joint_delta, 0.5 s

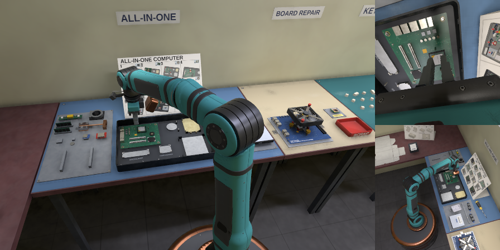R joints -35 5 102 0 74 118, 579 367 69, 0 -1 -100, 99 14 0, 15. Camera -293 213 786, 75 -8 -65, -7 -100 3

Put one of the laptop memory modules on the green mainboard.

R416579392503528584500
